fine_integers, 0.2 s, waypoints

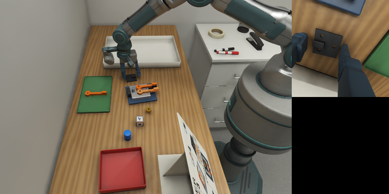R 710 74 23, 1 -1 -100, 79 61 1, 63. Base. Camera 282 788 736, 27 -63 -73, -91 -42 3
71046,7408,2295,13732,28105,-2,6310,0,0,0

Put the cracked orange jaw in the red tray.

70554,7600,6537,13744,28123,2,2310,17,-1,-7
